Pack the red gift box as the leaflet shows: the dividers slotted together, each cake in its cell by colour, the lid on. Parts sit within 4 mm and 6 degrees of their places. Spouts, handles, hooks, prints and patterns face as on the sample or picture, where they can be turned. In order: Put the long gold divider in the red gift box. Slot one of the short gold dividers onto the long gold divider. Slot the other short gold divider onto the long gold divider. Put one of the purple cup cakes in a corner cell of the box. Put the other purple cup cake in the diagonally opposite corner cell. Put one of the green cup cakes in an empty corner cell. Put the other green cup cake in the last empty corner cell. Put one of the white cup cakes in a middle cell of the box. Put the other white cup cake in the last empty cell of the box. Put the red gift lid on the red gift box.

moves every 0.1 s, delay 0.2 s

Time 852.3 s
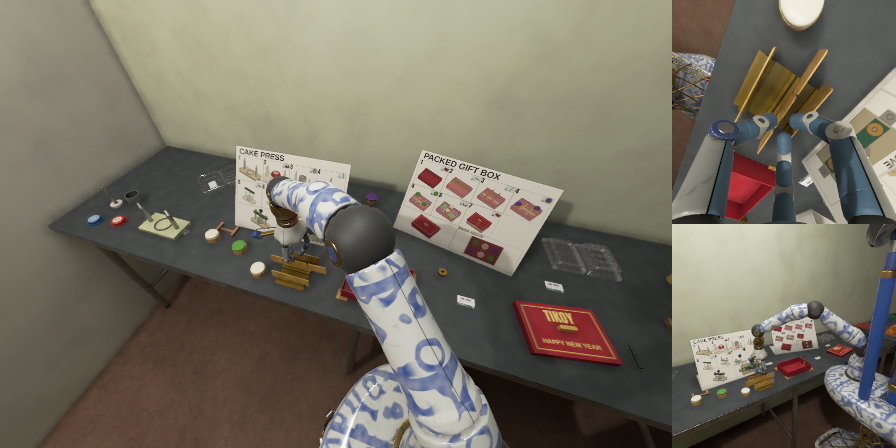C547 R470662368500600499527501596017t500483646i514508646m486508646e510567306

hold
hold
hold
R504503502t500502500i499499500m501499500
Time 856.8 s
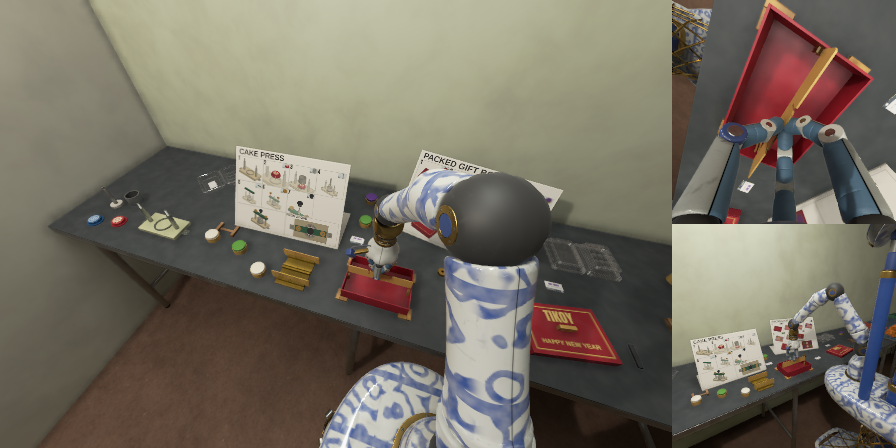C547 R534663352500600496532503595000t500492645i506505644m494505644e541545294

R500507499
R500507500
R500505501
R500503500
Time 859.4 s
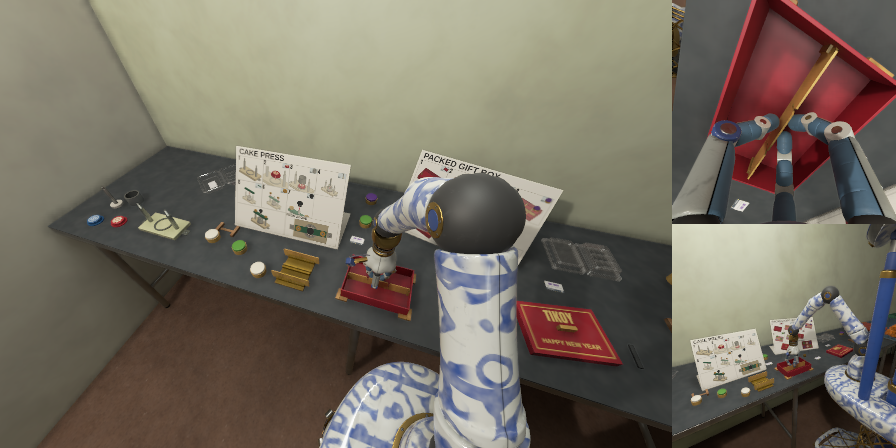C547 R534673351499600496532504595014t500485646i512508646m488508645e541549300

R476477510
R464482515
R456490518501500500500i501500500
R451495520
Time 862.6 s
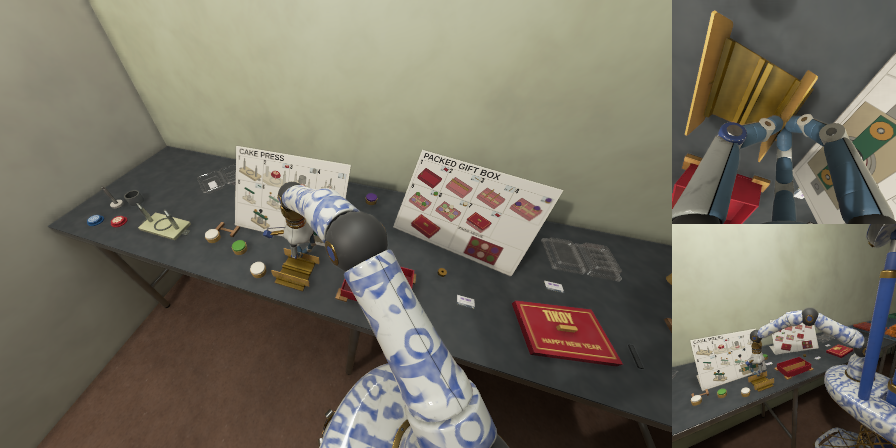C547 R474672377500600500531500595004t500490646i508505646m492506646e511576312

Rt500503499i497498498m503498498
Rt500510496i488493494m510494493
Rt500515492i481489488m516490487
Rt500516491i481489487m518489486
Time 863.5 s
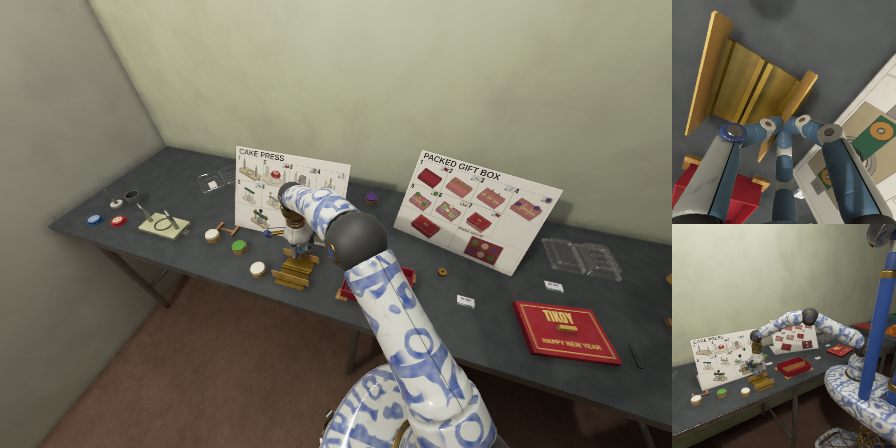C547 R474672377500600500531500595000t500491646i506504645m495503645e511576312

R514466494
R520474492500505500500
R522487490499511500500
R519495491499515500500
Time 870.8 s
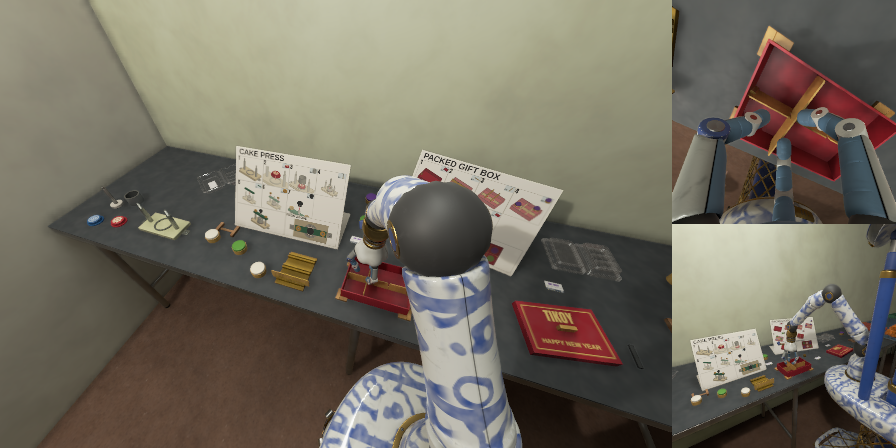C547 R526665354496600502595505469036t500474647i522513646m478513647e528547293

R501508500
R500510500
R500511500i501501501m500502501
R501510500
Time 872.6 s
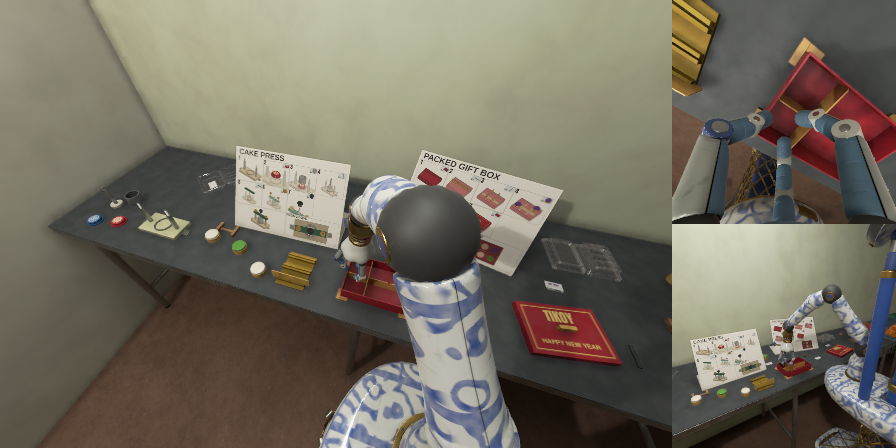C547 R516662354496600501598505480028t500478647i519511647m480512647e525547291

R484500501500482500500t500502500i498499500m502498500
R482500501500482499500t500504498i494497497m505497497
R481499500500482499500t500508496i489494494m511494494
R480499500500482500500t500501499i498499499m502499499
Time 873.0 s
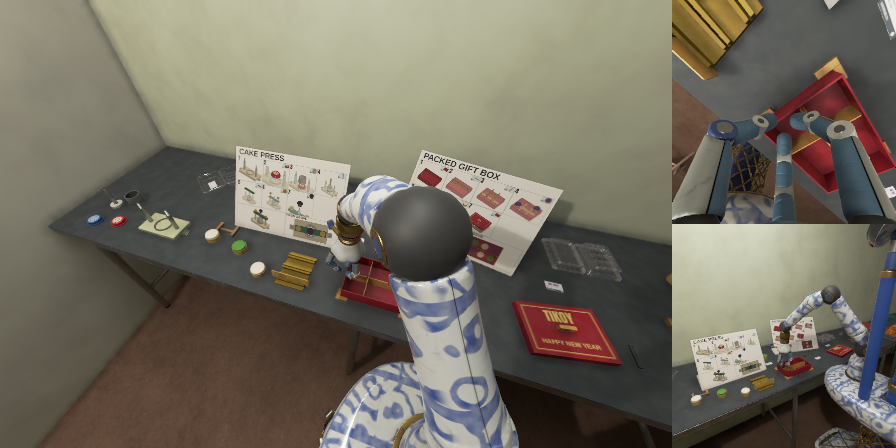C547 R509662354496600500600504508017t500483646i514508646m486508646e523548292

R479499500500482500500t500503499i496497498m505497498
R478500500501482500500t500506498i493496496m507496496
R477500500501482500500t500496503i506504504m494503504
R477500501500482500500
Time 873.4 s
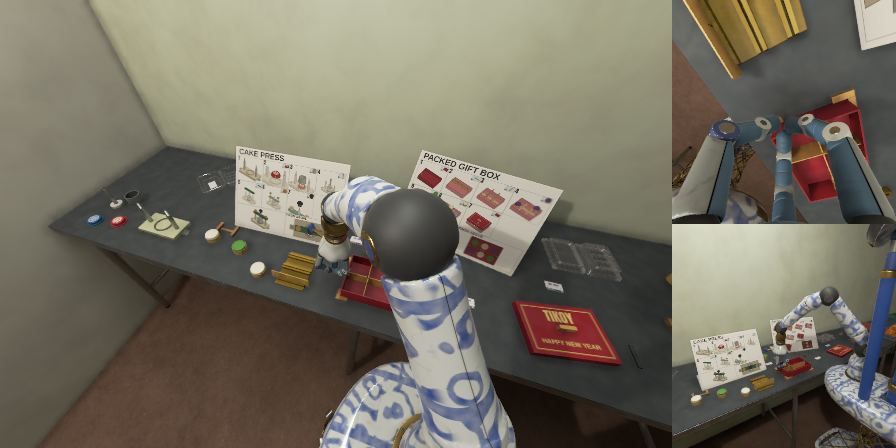C547 R500662354498600499594503534006t500487644i508505643m491505643e521550293

R478500501500483499500i508505504m493505504
R479500500501483499500
R480500500501482500500m499501500
R481500500500482500500
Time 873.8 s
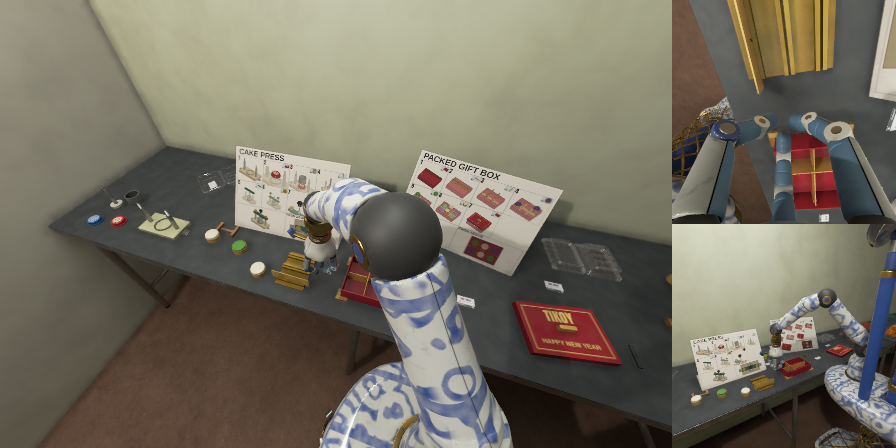C547 R491662355499600499582502558016t500484647i513508646m487508646e518552294

R482500500500482500500
R483500500501483500500
R484500500501482500500
R485500501501482500500
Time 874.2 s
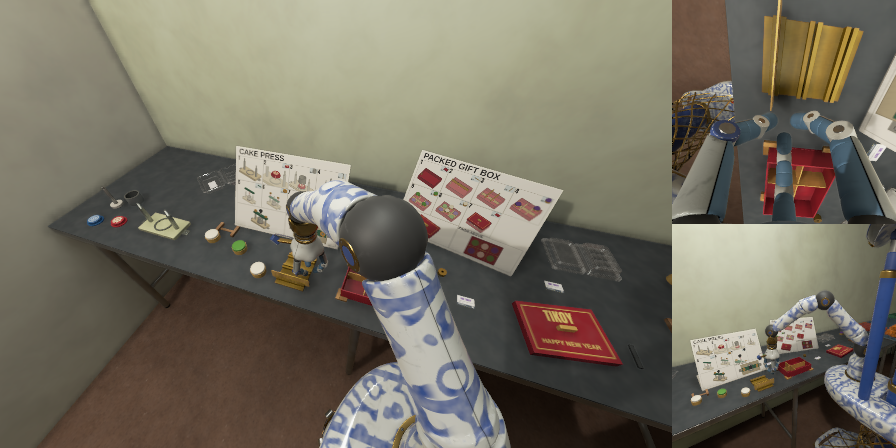C547 R482662355500600499563501578018t500483647i515509647m486508647e515554296

R485501501500482500500
R482501500500485500500
R479502500501490500500
R479504500501495500500
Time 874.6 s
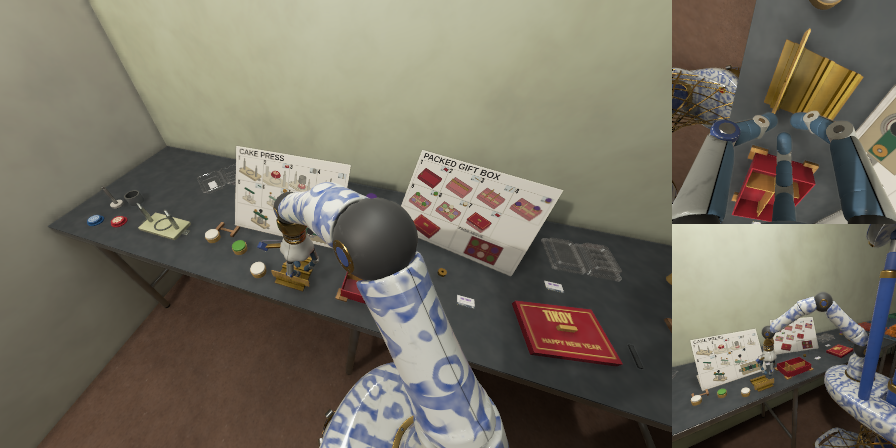C547 R476662355500600500543500590018t500483647i515509647m486508647e513556297

R482505500
R490503500
hold
R500500500
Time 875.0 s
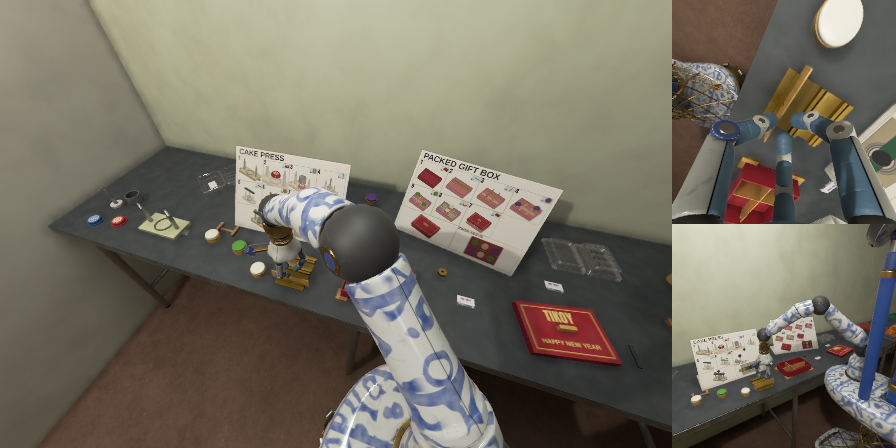C547 R467664355500600500531500595018t500483647i515509647m486508647e509560299

hold
hold
R501504501500499500500
R501509503
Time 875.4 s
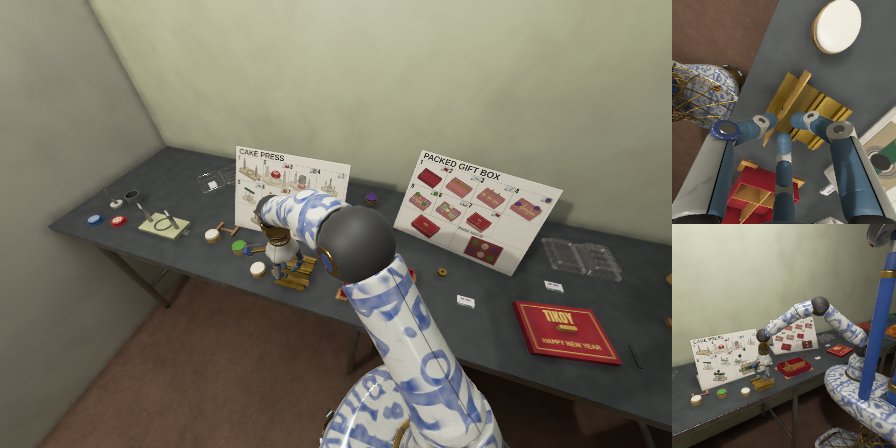C547 R466664355500600500531500595018t500483647i515509647m486508647e509561299

R500512503
R500512501t500504500i498499500m502499500
R500512500t500506500i496498500m504497500
R501511499t500506500
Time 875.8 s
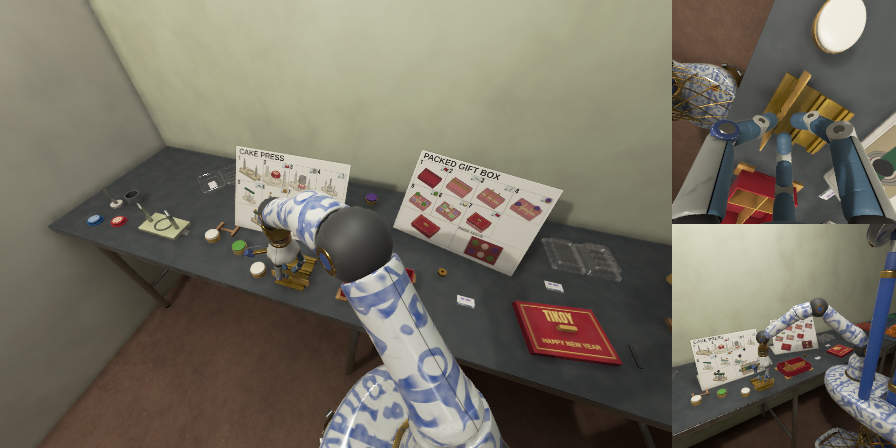C547 R466668356500600500530500595018t500483647i515509647m486508647e508563300

R500507500t500504500i496497500m504497500
R500502500t500503499i497498499m503498499
Rt500508496i491495495m509495495
Rt500513493i485491490m515492490
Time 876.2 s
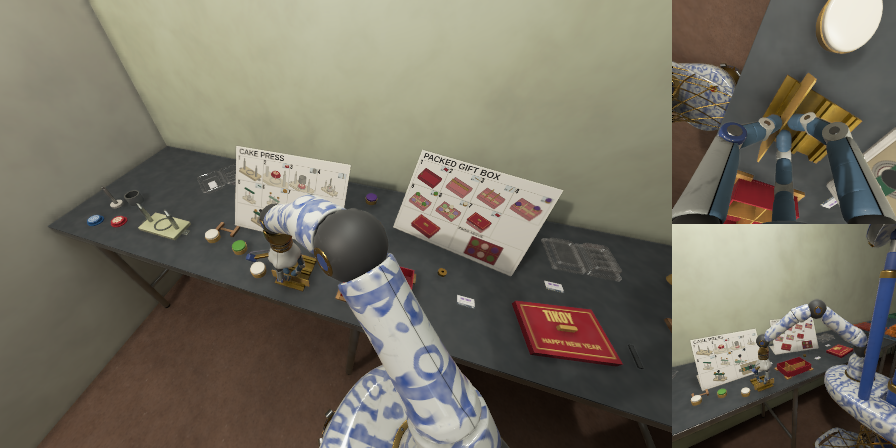C547 R466672356500600500530500595008t500489647i511507647m489506647e507565301

Rt500515491i482489488m518489487
Ri485490490m516489489
Rt500514492
Rm514490490
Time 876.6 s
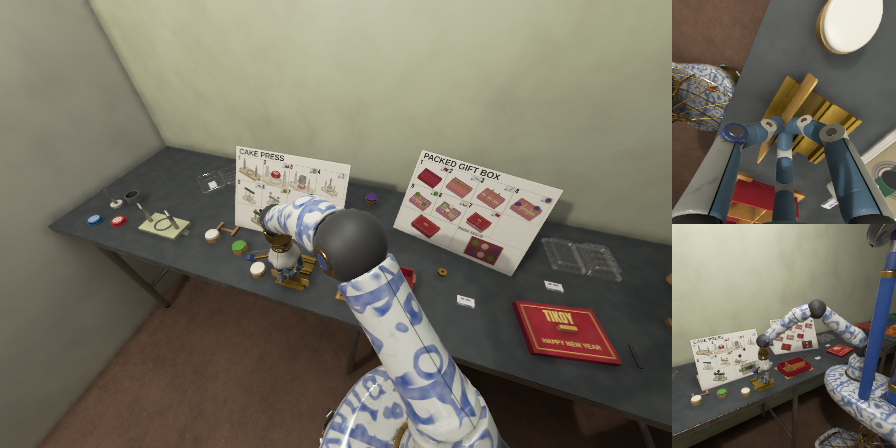C547 R466672356500600500530500595001t500492646i507505645m493505645e507565301

Ri486490490m514489490
hold
R500498500
R500491500
R501482500
R507471499
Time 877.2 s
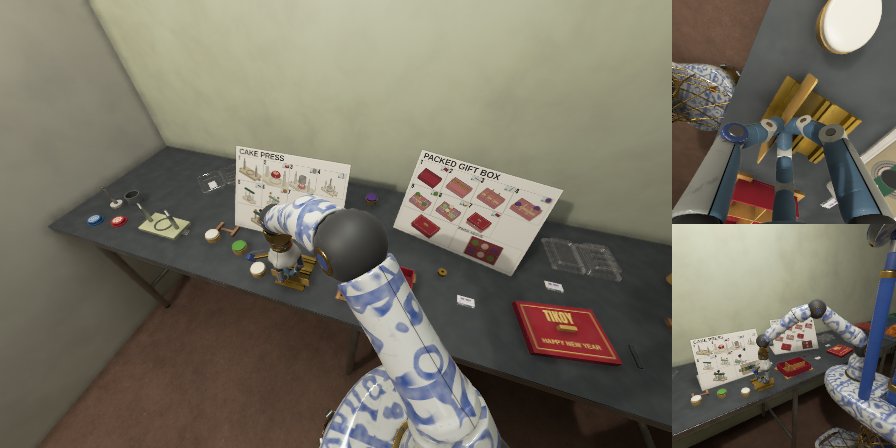C547 R466671356500600500530500595000t500492646i506505644m494504645e507564301

R514466498500499500500i487489490
R521473497500495500500
R526486497499490500500
R526494498499486499500t500515491m513488489
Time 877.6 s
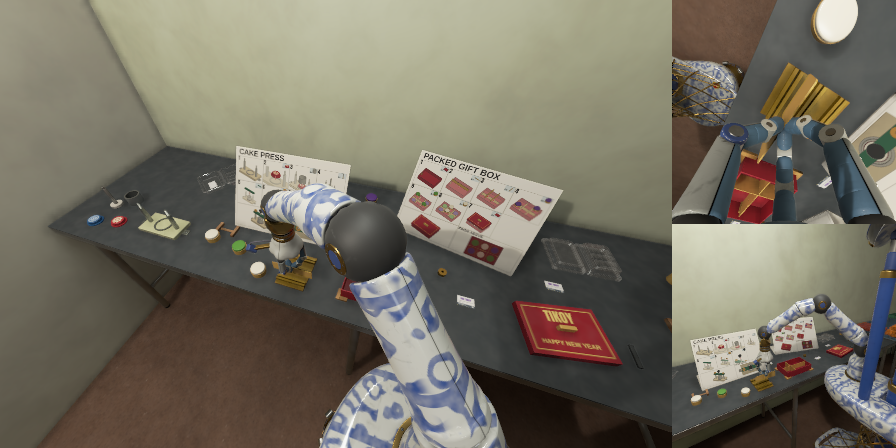C547 R470659355500600501529499596000t500492646i506504644m494504645e511558298

R523497498500483499500
R522498497500481500500
R524498498500481500500
R526498498500482499500
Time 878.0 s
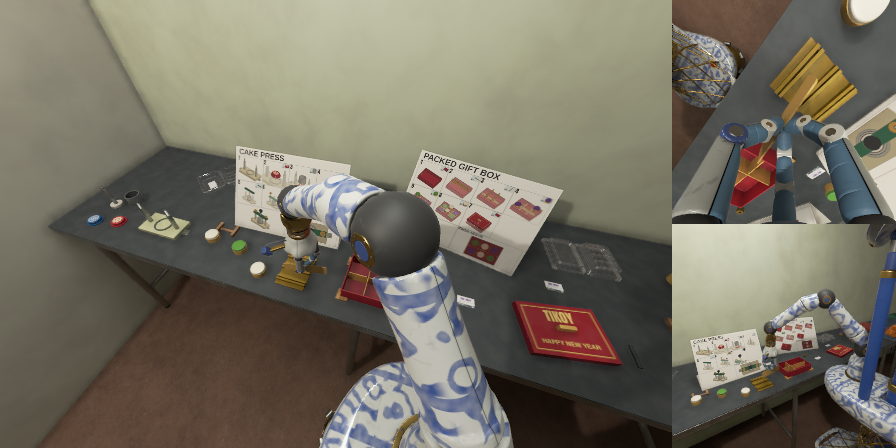C547 R481657354500600500507500600000t500492646i506504644m494504645e519553296

R527498497500482499500i488488491
R529499497500481500500
R531499497500481500500m512487490
R532500497500482499500
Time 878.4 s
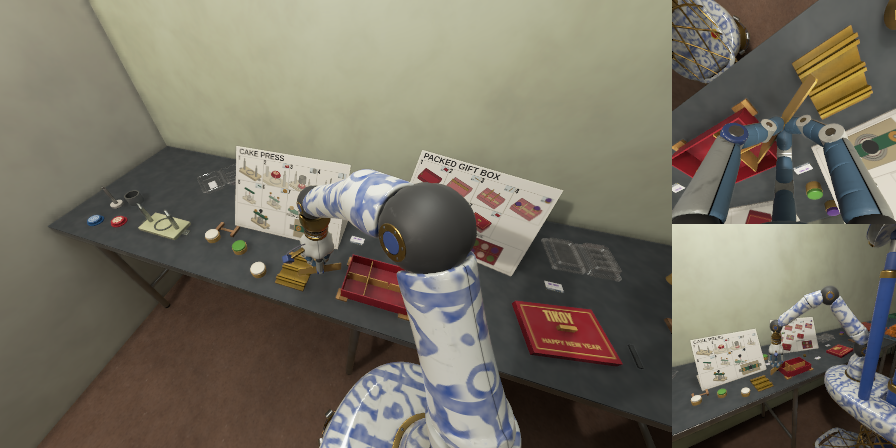C547 R492656353500600501479499598000t500492646i507504645m494504645e526549295

R532500497500482499500
R532500497499482500500
R533499497500481500500
R532500497500481499500
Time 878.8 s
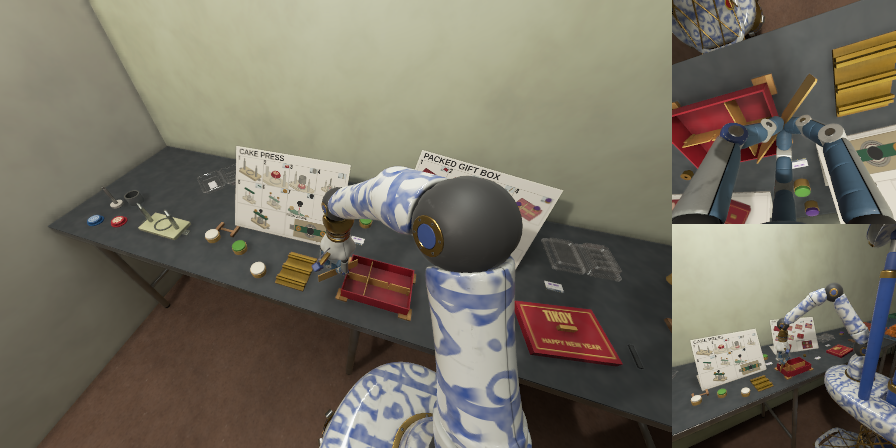C547 R506656352500600500453499588000t500491646i506504645m494504645e534545293

R531500496500482499500
R529501497500482499500
R528500497500481500500
R526500497499481500500
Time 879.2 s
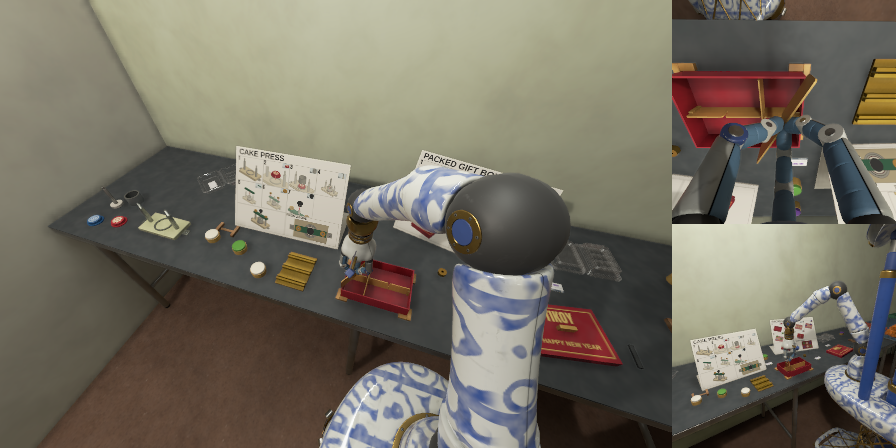C547 R519656350500600500430500572000t500491646i506504645m494504645e542543291

R524501498500482499500
R522502498500482499500
R521502498500482499500
R524503498500485499500i489488491m511487491
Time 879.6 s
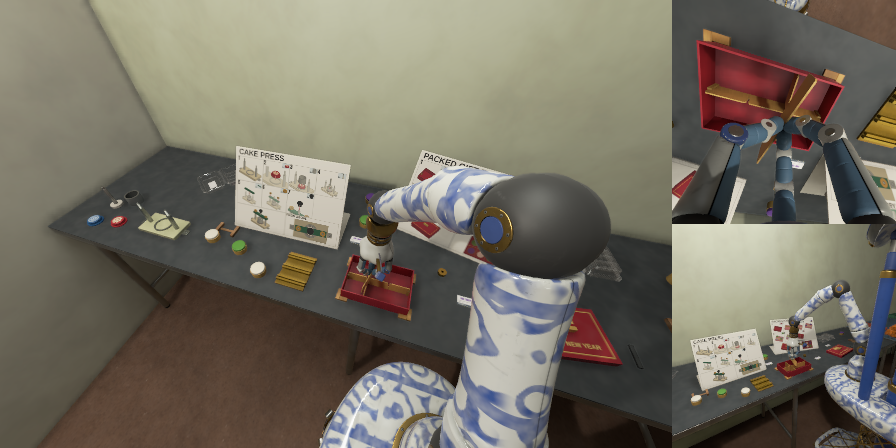C547 R530657349500600500413500549000t500491646i506504645m494504645e547542289

R527505497500490500500
R523508497500495500500
R517510498
R508507499
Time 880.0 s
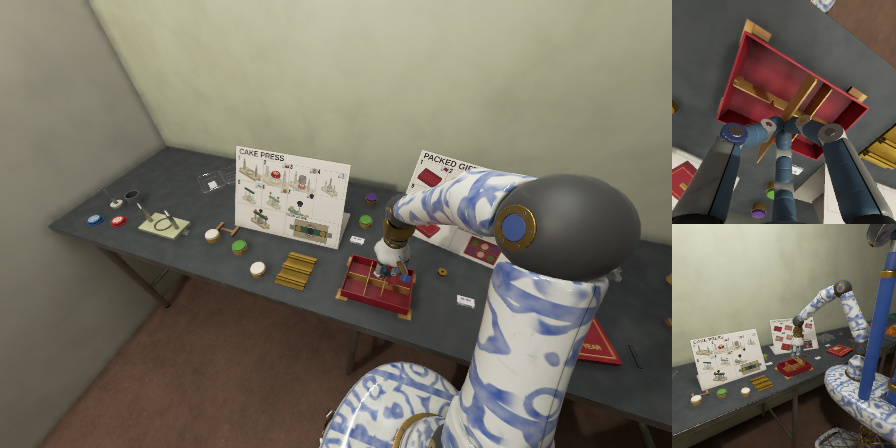C547 R540658348500600500405500532000t500491646i506504645m494503645e552541288

hold
hold
hold
R498502500500499499500t500516490i490488491
R497504500500498498500
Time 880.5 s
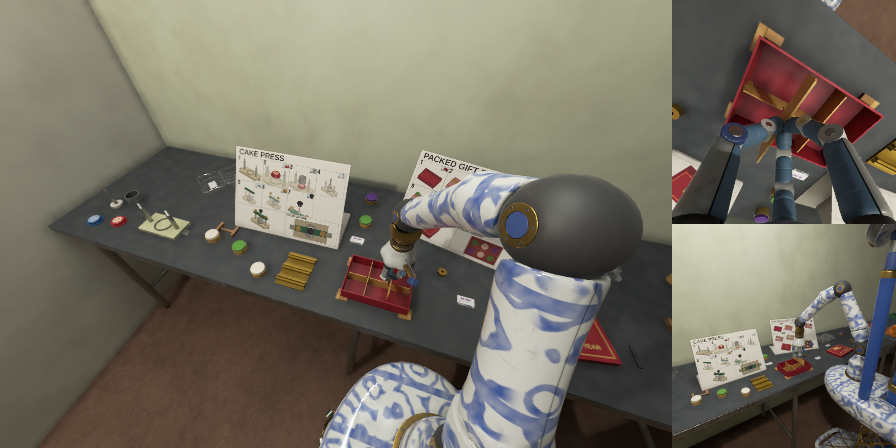C547 R543661348500600500405500531000t500491646i506504645m494503645e554542289

R498507500
R499509500
R499509500
R500508499
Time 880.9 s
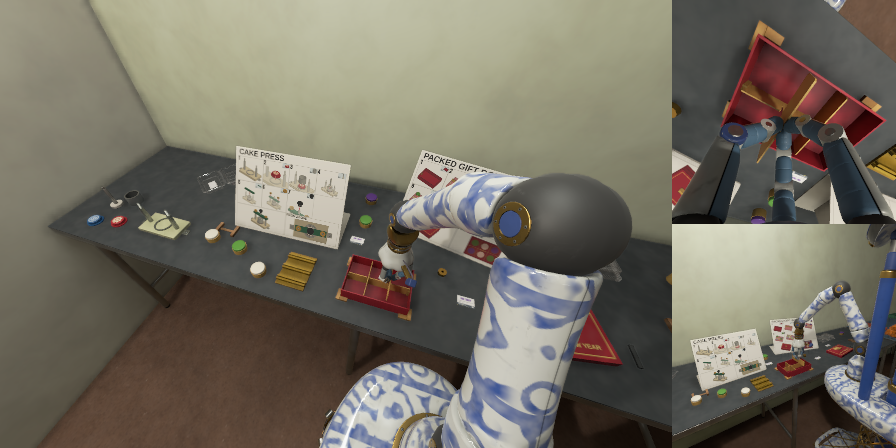C547 R543663347502600500404502529000t500491646i507503645m494503645e553543290

R500505499t500517490i491489492m510487491
R500502500
hold
hold
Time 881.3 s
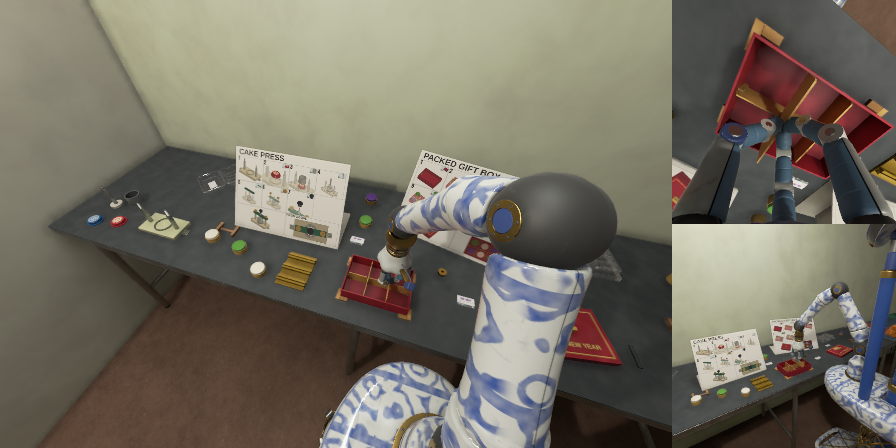C547 R542666347502600500404502529000t500491646i507503644m494503645e553544292

R500504500
R500507500500500501500
R500509500
R500509500t500513493i493492495m508492494
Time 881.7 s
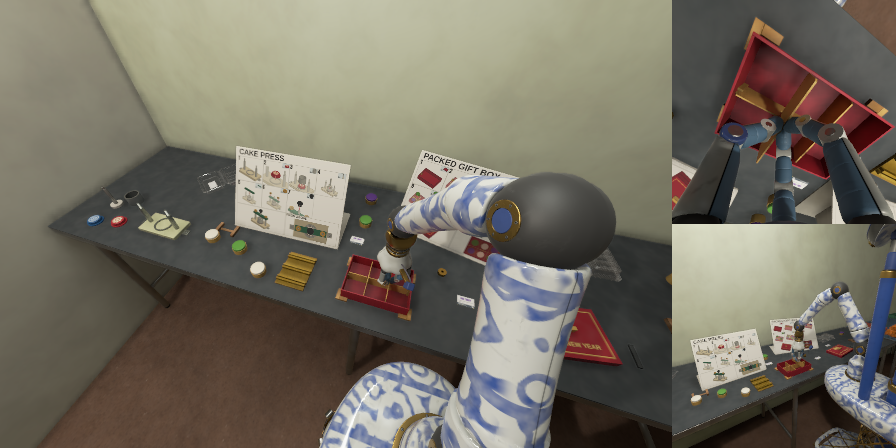C547 R542666348502600500404502529000t500491646i507503644m494503645e553544293

R500507500t500504498i498497498m503496498
Rt500499500i501500500m499500500
Rt500499500i501500500m499500500
Rt500499500i501501500m498501500
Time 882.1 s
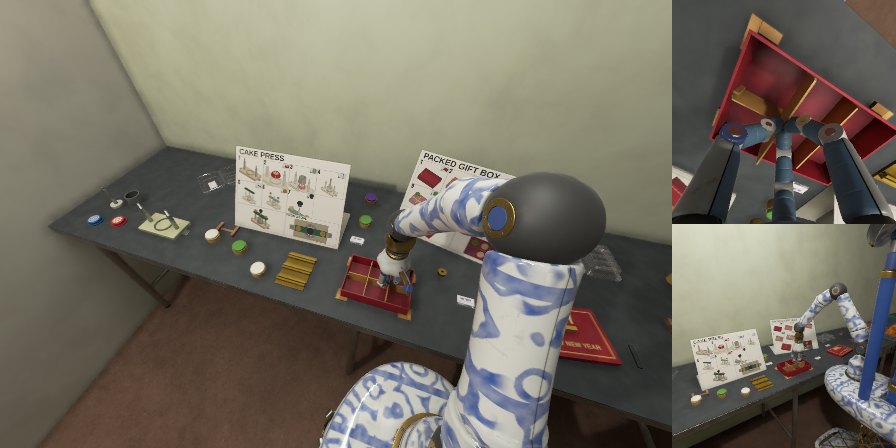C547 R542669348501600500404501529000t500491646i507504645m494504645e554546295

Rt500498500i502501500m497501500
Ri503501500m497501500
Rt500498499m497501500
R500499500t500497499i502501500
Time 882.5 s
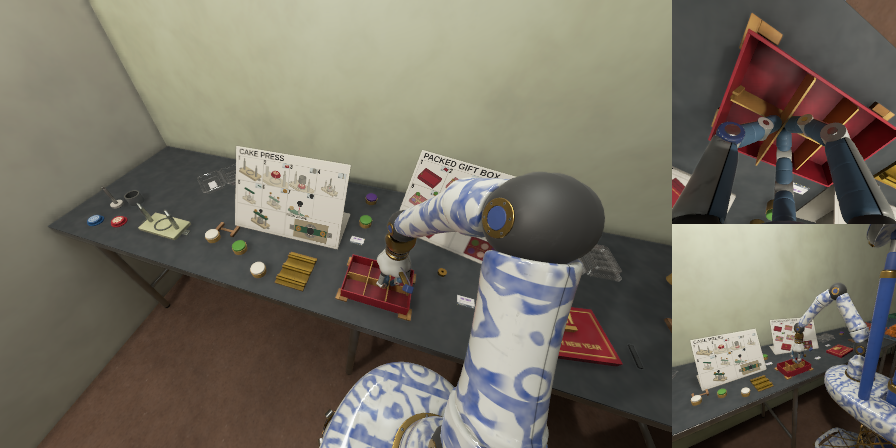C547 R542669347501600500404501529005t500488646i508505645m492505645e554546295

R500496500t500491500i507504501m492504501
R500492500t500488501i511507501m489507501
R500489500m490506501
R500489500i507504501m493504501
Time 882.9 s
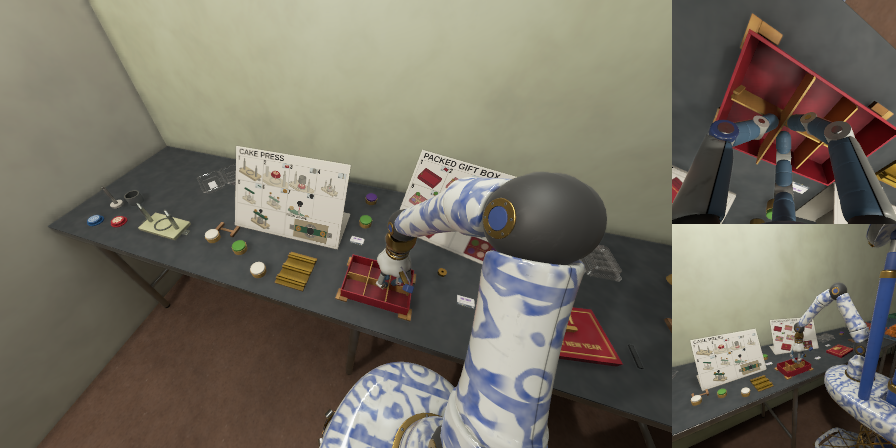C547 R542668347501600500404501530017t500482646i513507645m486507645e554545294

R500492500
R500497500
hold
hold
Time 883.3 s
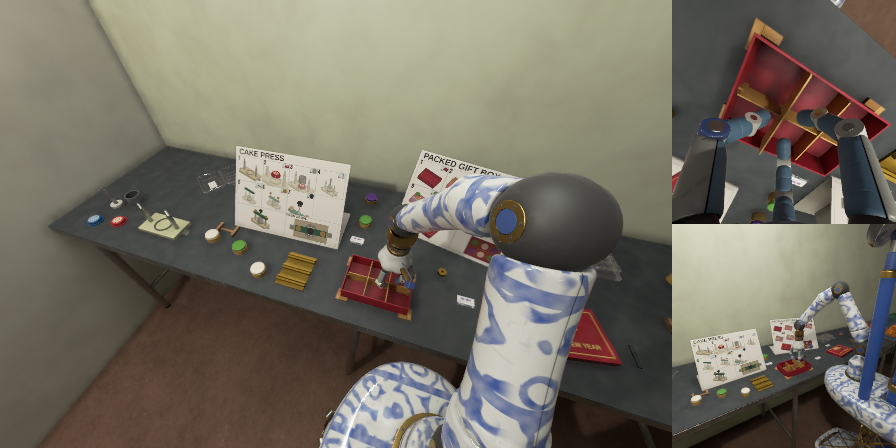C547 R542665347501600500404501529035t500474646i522512646m478512646e554544292

R507499499499501498500m500501500
R513498498498501496500
R510500499498501497500
R504502500
R501504500
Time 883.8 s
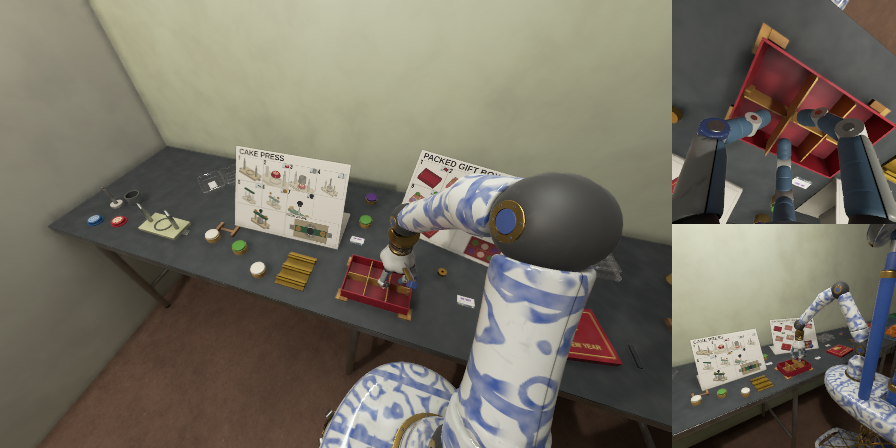C547 R545664347504600499405504530035t500474646i522513646m478513646e554544292

R500505500
R500506500
R500507500m499500501
R500508499i501502501
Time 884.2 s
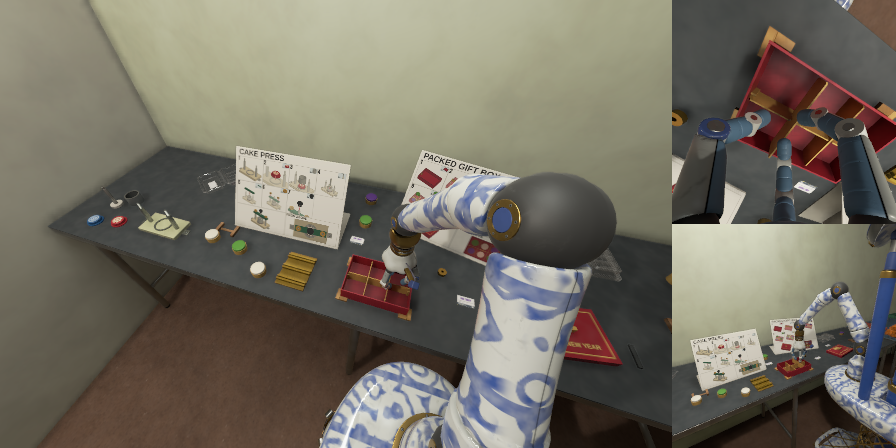C547 R546666347505600498405505531035t500474646i522512646m478513646e554544293

R500509499
R500508500m498501501
R500508500i502502501
hold
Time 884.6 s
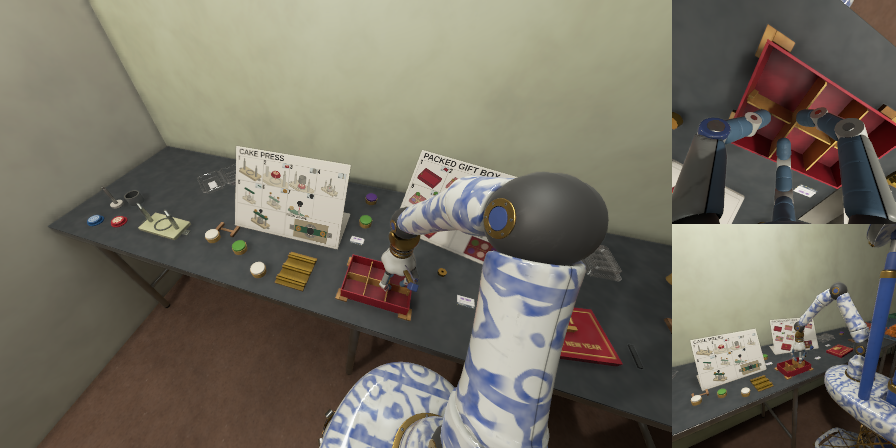C547 R546668347505600498405505531034t500474646i522512646m478512646e554545295

Ri502502502m498502502
hold
Rm497502502
R500503500
R500498500
R500492500i503503502m497503502
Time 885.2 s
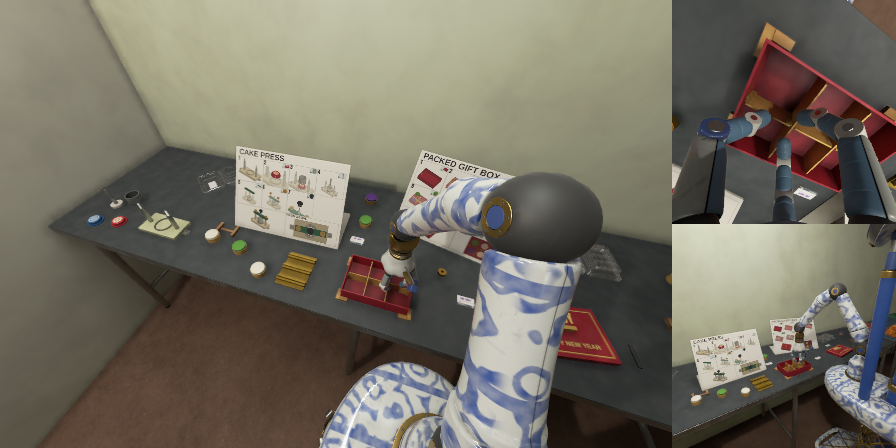C547 R546669347504600498405505531034t500474646i522512646m478512646e554546295

R500488500i502501500
R500487500i500499499m501500499
R500492500i499499499m502499499
hold
